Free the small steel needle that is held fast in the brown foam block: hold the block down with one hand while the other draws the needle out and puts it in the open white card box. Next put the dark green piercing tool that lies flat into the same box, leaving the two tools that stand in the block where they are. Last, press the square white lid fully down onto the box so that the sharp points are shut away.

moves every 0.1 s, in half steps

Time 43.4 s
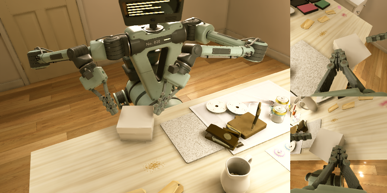C535 R462626410545576454411543485000e368605486 L502626406446567450416462539000e609610474

R530486495 L472484503
R532502496 L466500502
R522514499 L476512502
R510518500 L490516500
R504518501 L496518501
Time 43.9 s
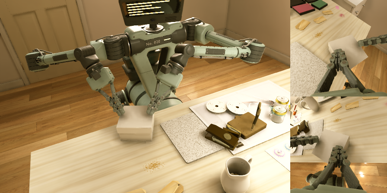C535 R468628409545577454411543485000e370604478 L496627406446567450416462539000e605609470

R500514500 L498518500
R500510500
hold
hold
hold
R500498500 L500498500
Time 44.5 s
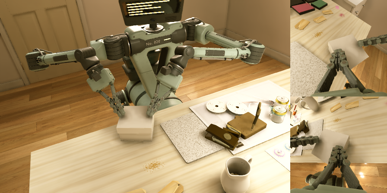C535 R468629409545576454411543485000e369604479 L496628406445567449416462540000e605610471

R498486500 L500486502
R495468505 L508466506
R489452513500500500540 L520450514500500500540
R476446528500500500540 L539448526500500500540
R463446542500500500540e490512535 L553450535500500500540
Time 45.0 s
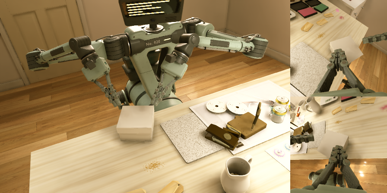C535 R464618414545576454411543485000e369605480 L502618411446567449416462539000e608605473

R454448550500500500540e494520543 L561450541500500500540
R452452550500500500540 L564454542500500500540
R457456545502500500540 L557460540500502500540
R466464537502500501540 L549468533502502500540
R475476526500500502540 L534476523502500500540
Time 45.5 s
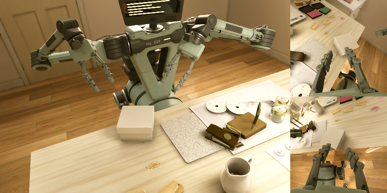C535 R453606426545576454411543485063e367609491 L518606421445567450417462540051e620602484

R485486516500498500540 L522484513500500500540
R494494508502498500540 L510494506500500500540
R498498500502500501532 L502498501500500500540
L500500500500500500530
R500500500
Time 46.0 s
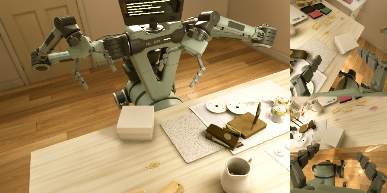C535 R451604427545577455411543485116e367609491 L519605422445567449417462540116e622601487

hold
hold
hold
hold
hold
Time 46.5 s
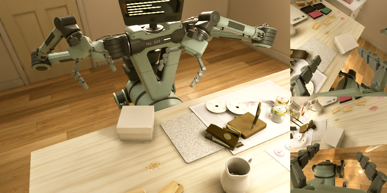C535 R451604427545577455411543485116e367609491 L520605422445567450417462540116e622601487

hold
hold
hold
hold
hold
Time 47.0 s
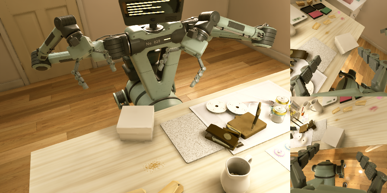C535 R451604427545577455411543485116e367609491 L520605422445567450417462540116e622601487

done
